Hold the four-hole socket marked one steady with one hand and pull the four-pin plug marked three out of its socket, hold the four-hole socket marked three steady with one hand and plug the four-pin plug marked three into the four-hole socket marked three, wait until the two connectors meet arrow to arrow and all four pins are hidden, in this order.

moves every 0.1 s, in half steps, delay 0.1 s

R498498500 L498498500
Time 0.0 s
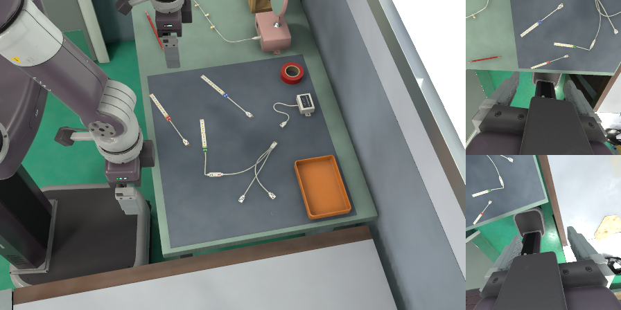C560 R462704349500600500505500400094e422589356 L473717440499600500505500400094e434601447

B505500500
B516500500
B525500500
B525500500
B515500500
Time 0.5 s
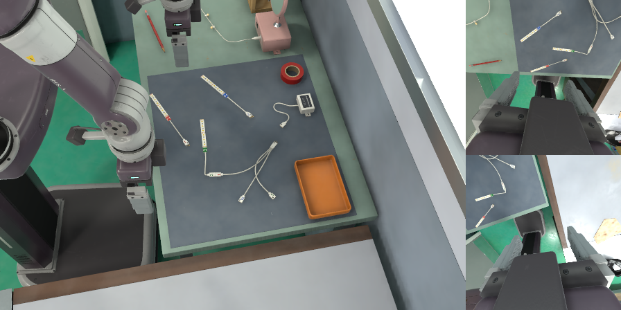C560 R466703349500600500505500400094e428589356 L477716441500600500505500400094e440601447

hold
hold
hold
hold
hold
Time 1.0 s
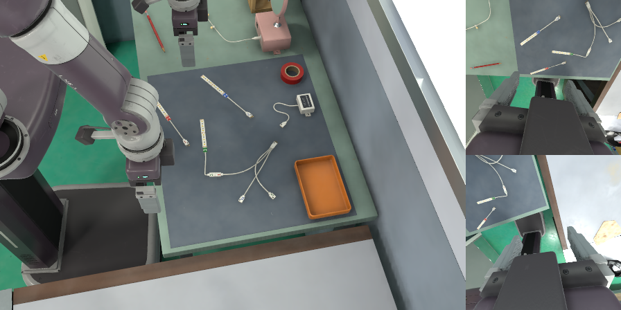C560 R470703350500600500505500400094e431589356 L481716441500600500505500400094e443600447

hold
hold
hold
hold
R504514513500500500460 L507508493499514492460
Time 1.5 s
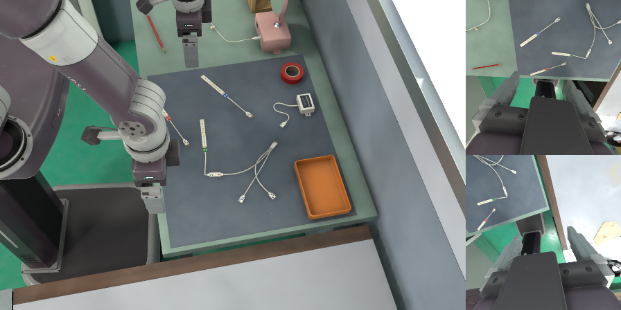C560 R472704350499600500505500400094e431589356 L483717441499600500505500400094e444600447

R519534529500500500460 L519520482499530482460
R529552542500500500460 L525528478500542474460
R533560549500500500465 L522528476499550468470
R531564553 L518526475500552465500
R529562554502500498500 L514524477504552463500
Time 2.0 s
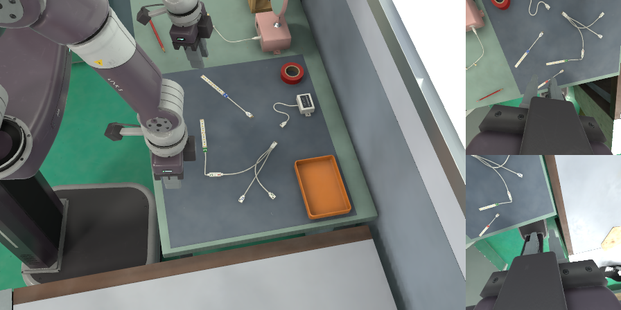C560 R478716359499600499505499400024e443596360 L488723436519598496471502404024e445603445

R529562554 L513522480508552462500
R532564555 L510522478510552462500
R533566553 L508522478513550459500
R533566553 L506522479513548459500
R531566553 L505522479515548459500
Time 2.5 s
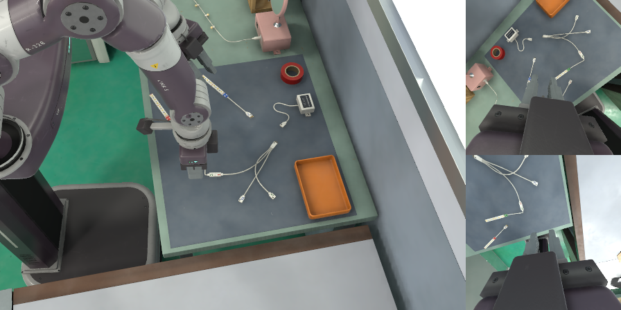C560 R487734373499600500504500400023e459610369 L491730430548587488434526429024e448610441

R531566552 L503522479517546459500
R531566550 L498522478521546458500
R529568550501502496500 L496522476521544458500
R528572546 L496524474523544456500
R525574540 L494528475523542456500
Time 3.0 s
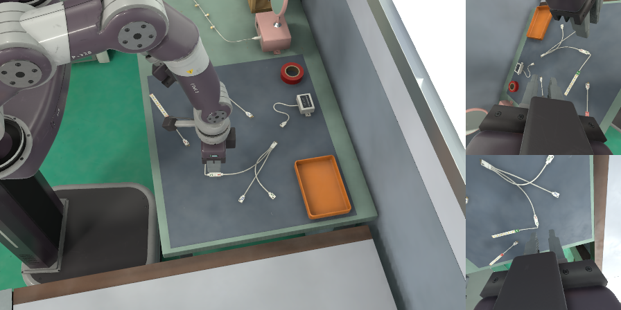C560 R495751385499600500504500400023e469629379 L492736424568569477428559464024e453626437

R515570528 L490530475525540457500
R506564513 L485532472525540457500
R503552504 L481534471524536463500
R498538500 L477536473523532470500
R498518500 L478534477521526478500
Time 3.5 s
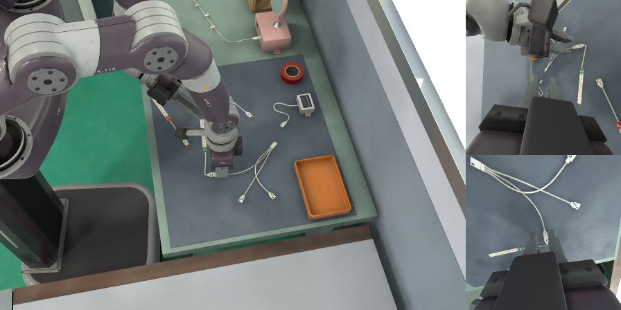C560 R499770391500600500504500400023e474647384 L489746416579546461453588508024e457649434

R498504500 L481530481516520487500
L488516488509512494500
hold
hold
hold
hold
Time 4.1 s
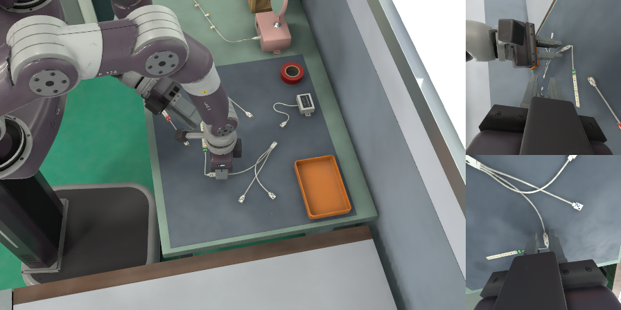C560 R499772391501600500504500400023e474649384 L486751413578544455462590522024e456658433

hold
hold
hold
L496498501
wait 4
R500504498
R499508496
R499508496
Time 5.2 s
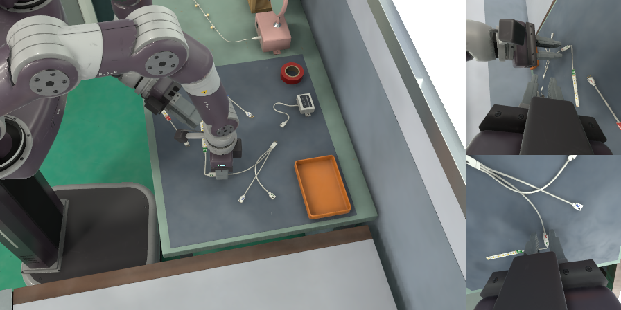C560 R499772391500600500504500400023e474649384 L485751413578544455462590522024e456658433

R500508498
R500508498
R500506498
R498504500
R498504500
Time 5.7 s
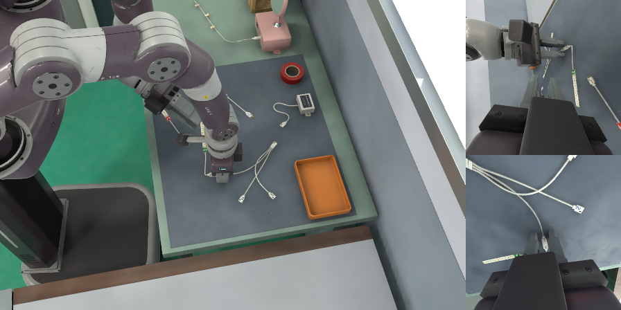C560 R500775391500600500504500400023e475652384 L485751413578544455462590522024e456658433

R498504500
R498498500
hold
hold
hold
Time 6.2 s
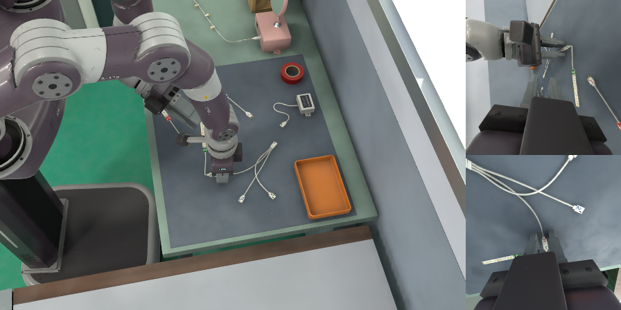C560 R500775391500600500504500400023e475652384 L485751413578544455462590522024e456658433

hold
hold
R498498500500500500476
hold
hold
hold
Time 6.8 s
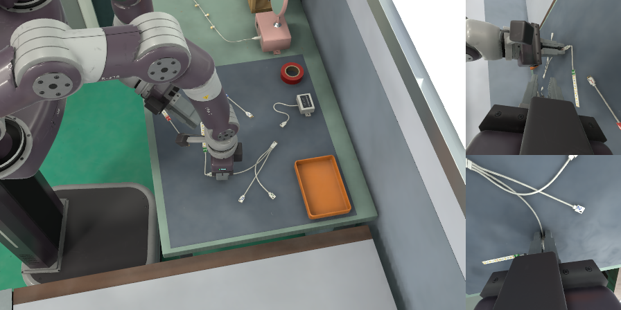C560 R500775391500600500504500400009e475652384 L485751413578544455462590522024e456658433

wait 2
R500484498501510508500
R497472496503520518500
R497474496506530525500
R498482498509534529500 L499498496
R498488498509538531500 L501500484
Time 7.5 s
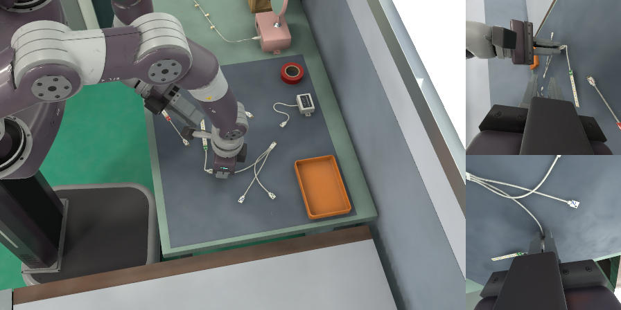C560 R499771390489599503489502401009e476651381 L485751413578544455462590522024e456658433

R498490498507538531500 L504500467
R500492498507534529500 L506500450
R500494498506530525500 L508502442
R498494498505522519500 L509502444
R498496498504516513500 L506500450
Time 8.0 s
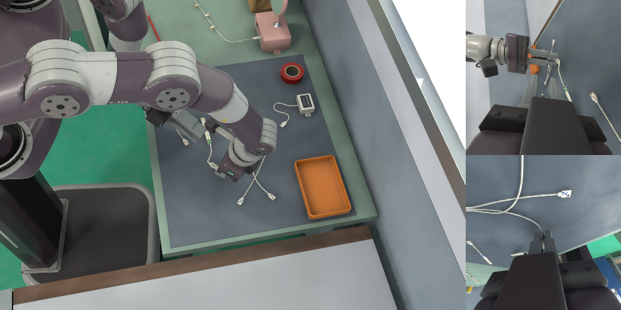C560 R499769390466592517457501410009e480658374 L487751403578544455462590522024e453658423

R498498500 L504500463
R498498502500504502500 L502500473
R498498502 L500498486
hold
R498498500
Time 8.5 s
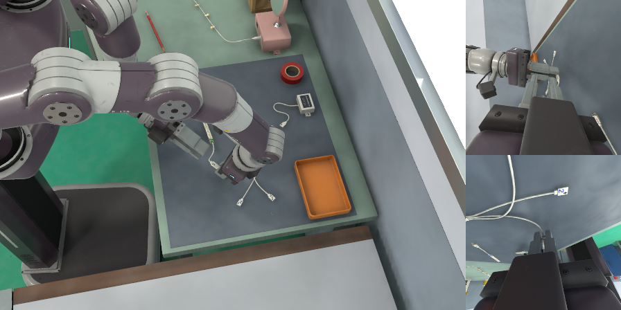C560 R499768390461590522450500414009e480661372 L489752394578544455462590522024e449657415

hold
hold
hold
L498500502
hold
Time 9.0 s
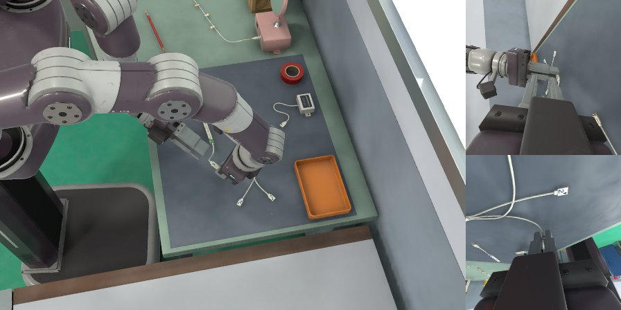C560 R499768390461590522450500413009e480661372 L489752394578544455462590522024e449657415

R496498503 L498498502
hold
R498498500
hold
hold
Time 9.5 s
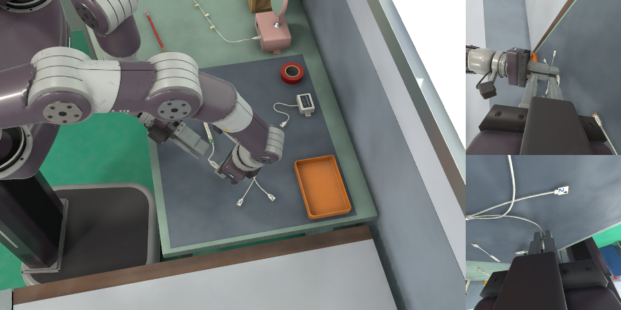C560 R499768390461590522450500413009e480661372 L489752394578544455462590522024e449657416

hold
hold
L495512505
L491528510
L493540509
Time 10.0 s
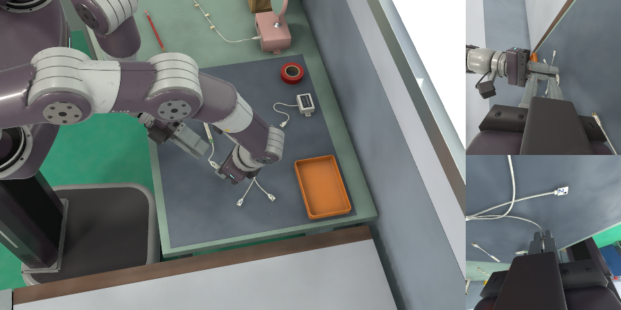C560 R499768390462590522450500413009e480661372 L488753394578544455462590522024e449659416

L499546506500500502500
L511538496
L522526488
L522516488
L517510491
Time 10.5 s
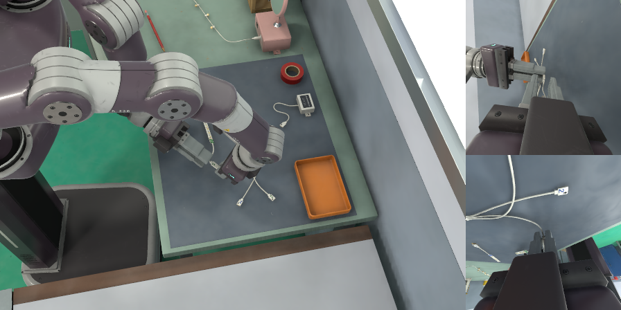C560 R499768390462590522450500413009e480661372 L491764394578544455462590522024e451669416

L509502494
hold
hold
hold
L498498500500500500476
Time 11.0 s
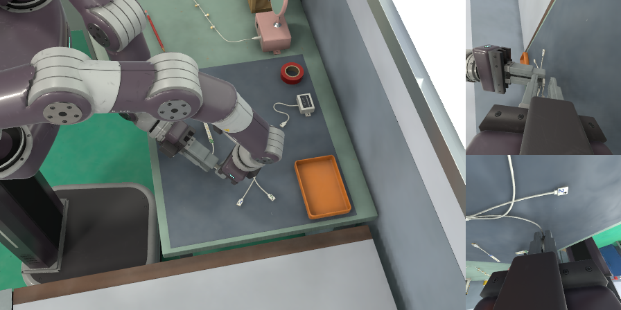C560 R499768390461590522450500413009e480661372 L493765393578545455461589522024e451670416

hold
hold
hold
hold
hold
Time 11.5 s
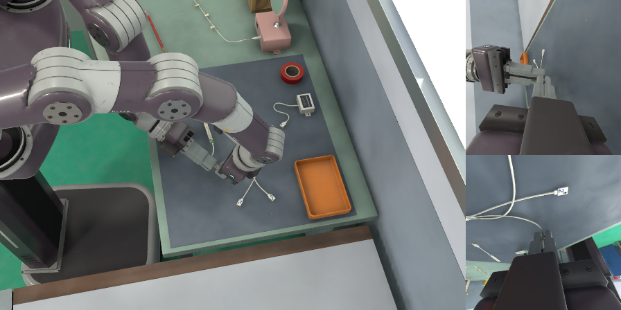C560 R499768390461590522450500413009e480661372 L493765393577545455461589523003e451670416

L496496503
L493494505
L489492506
L485492509
L483490509
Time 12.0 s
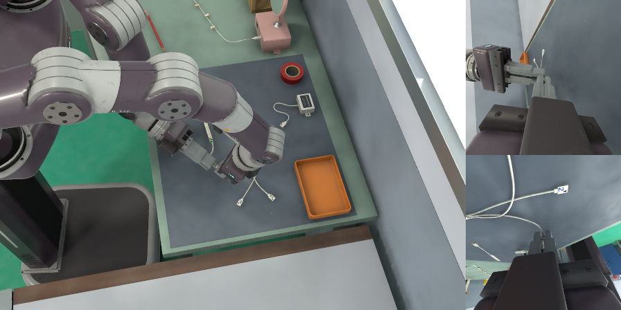C560 R499768390461589522450500413009e480661372 L492765393577545455461589523003e451669416

L484488511496498501500
L484486513483490507500
R498498500500498498500 L483484517466480516500
R498498500499492494500 L491482518453472522500
R498500500498486488500 L497484517448468527500
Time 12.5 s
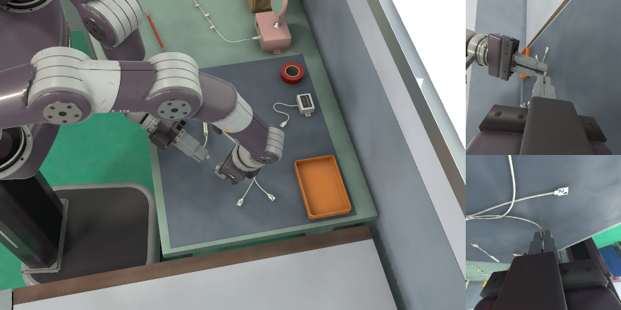C560 R499768390462590521451500413009e480661372 L488761397578544456452588502003e450667417

R498502500495480485500 L503486516446466527500
R498502500495476481500 L505486515444466528500
R500502500496474478500 L504486513444466528500
R498502500494474479500 L504488511444466530500
R498504500494474479500 L504490511444466530500
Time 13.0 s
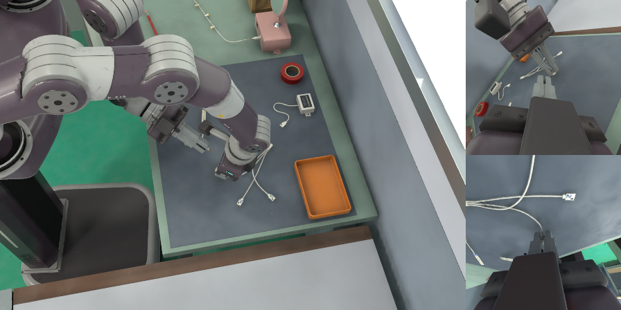C560 R499769389474596512471504404009e479655376 L489758401580543459440558444003e451664419

R500504500495474481500 L504488513446466527500
R500506502495474481500 L504488513446466527500
R500508502496474478500 L506488511446466527500
R498512500497476480500 L504490511449468525500
R500512500495480485500 L504490510455472522500
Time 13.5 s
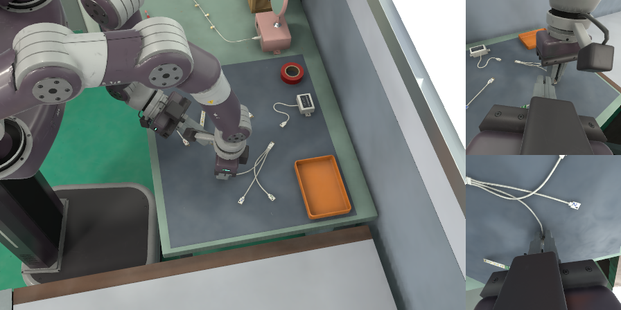C560 R500772390491600503496503400009e476651381 L491755404581546463457504410003e451660421

R500512500496484489500 L501492508465480518500
R498512500498488490500 L501496506476486512500
R498506500499494494500 L500496502487492506500
R498500500
hold
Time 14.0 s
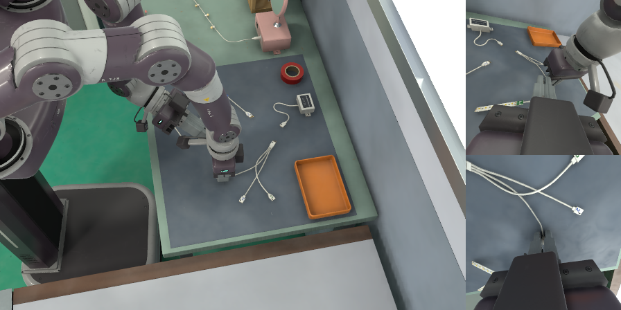C560 R500775390500600500507500400009e475652383 L492754406581547464472477407003e452658422

hold
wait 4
R498498500500500500514 L498498498
hold
hold
hold
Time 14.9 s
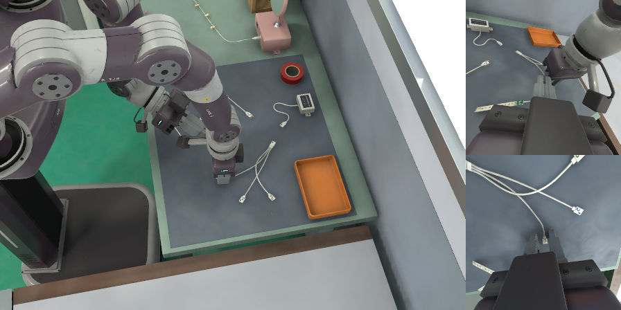C560 R500775390499600500507500400023e475652383 L492754405581547464471477407003e452657422

R500488500500496500500
R504468497500488500500
R511462494500470500500
R523472490500446500500
R532484486500430500500
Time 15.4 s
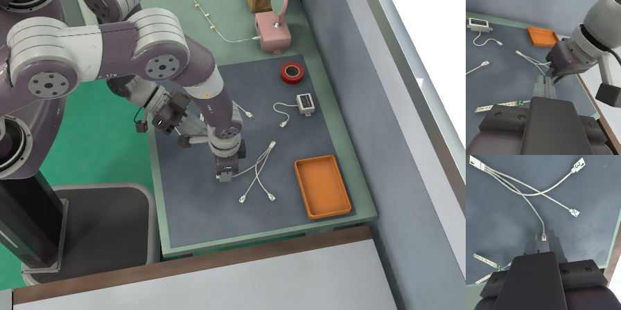C560 R501770389499600500519500402023e475648382 L492754405581547464471477407003e452657422

R534490484500424500500
R534492486500424498500
R532494486500424498500
R532496486500424500500
R534496486500422500500
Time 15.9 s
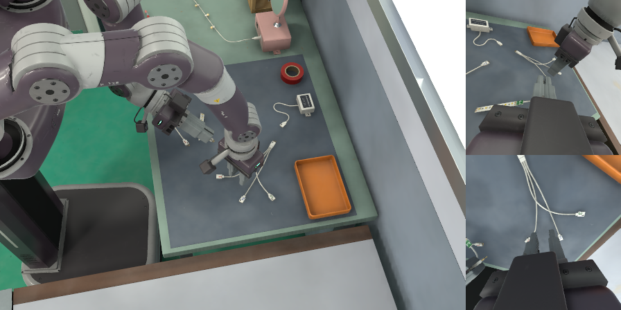C560 R511767385500600500577501437023e477649378 L492754405581547464471477407003e452657422

R532498484500422498500
R532500484500424498500
R532502486500424498500
R534502486500424498500
R532506486500428498500
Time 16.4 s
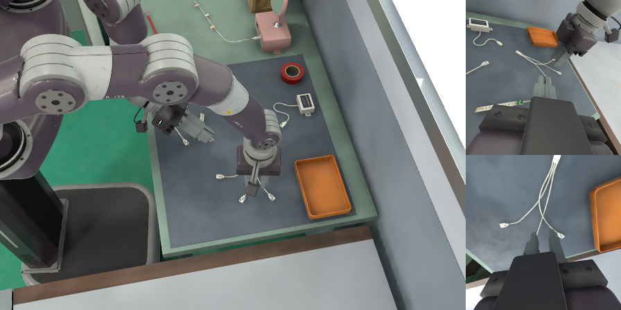C560 R520768381499600500600501505023e479654374 L492754405581547464471477407003e452657422

R529512489500436498500
R521514490500448500500
R515512493500460498500
R510508496500474498500
R504502499
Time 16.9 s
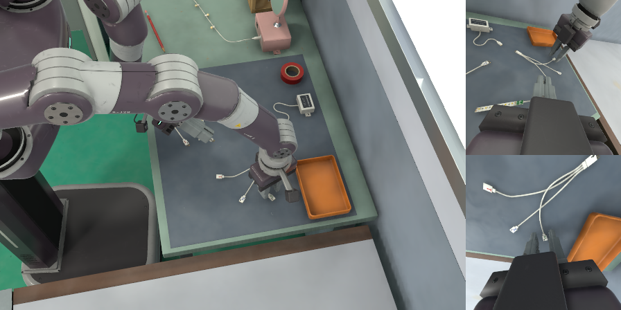C560 R527771378499600500582501557023e480662372 L492754405581547464471477407003e452657422

hold
hold
hold
R498500500
R498502498
R498504498
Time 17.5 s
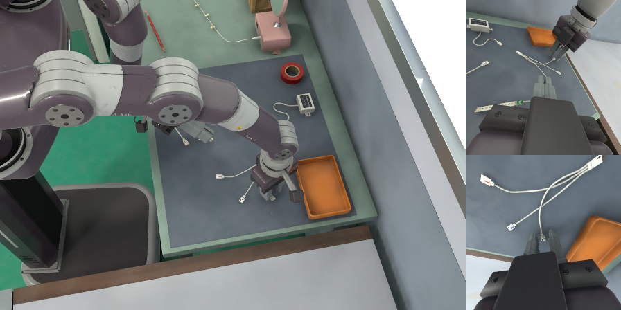C560 R528772378499600500580501561023e480664372 L492754405581547464471477407003e452657422

R498504498500502500500
R496506499
R496506501
R498506500
R498504500
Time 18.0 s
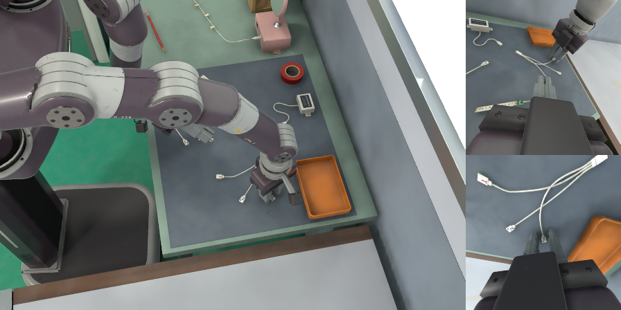C560 R528774377499600500580501560023e480665372 L492754405581547464471477407003e452657422

R498504500
R498502500
R498502500
R498504500
R498498500
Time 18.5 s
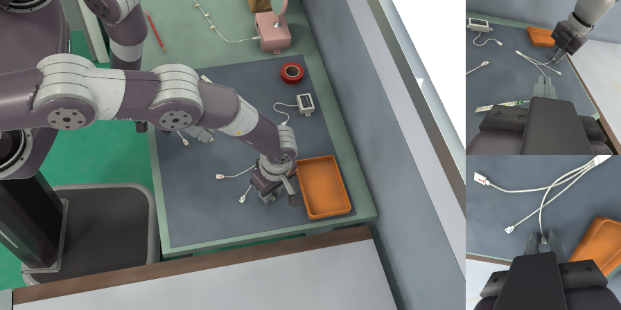C560 R528775377499600500580501560023e480667372 L492754405581547464471477407003e452657422

hold
hold
hold
hold
hold
R498498500500500500477
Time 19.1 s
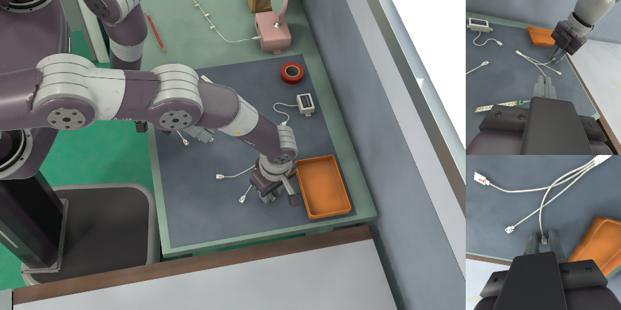C560 R528775377499600500580501560023e480667372 L492754405581547464471477407003e452657422

hold
hold
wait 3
R496486503501518496500
R494474503501536494500
R492472503504552489500
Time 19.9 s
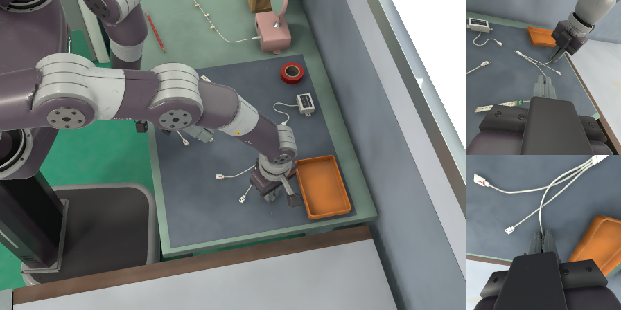C560 R528774377501600500583499555009e480665372 L492754405581547464471477407003e452657422

R490474504507566483500
R489478506509572480500
R489482506513572482500
R487486506517572481500
R487488506519570481500
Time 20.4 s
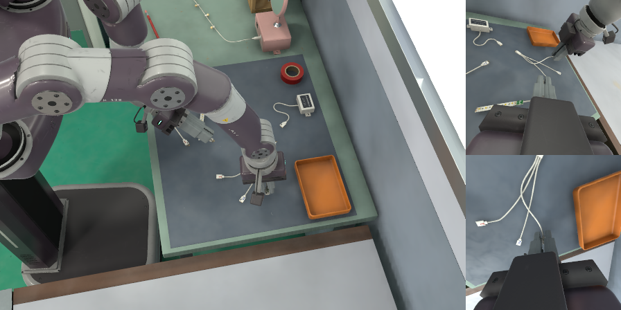C560 R526768378517598503598483498009e478652372 L492754405581547464471477407003e452657422

R487488506523570482500
R487488506527568481500
R485490507530568483500
R485492509533566482500
R486492511538564483500
